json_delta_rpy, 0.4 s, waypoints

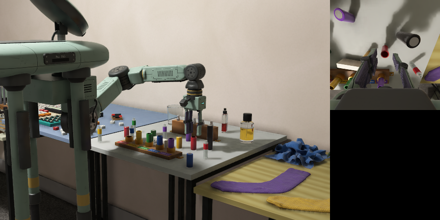R 617 -267 85, 0 0 -100, -9 -100 0, 41. Base. Camera -848 -1199 512, 79 58 -19, 59 -80 0

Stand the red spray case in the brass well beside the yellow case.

{"arm": {"position": {"x": -0.1, "y": 0.0, "z": -14.0}, "rotation": {"roll": -0.1, "pitch": -0.1, "yaw": 0.0}}, "base": {"forward": -0.2, "left": 0.1, "turn_left": 0.0}}
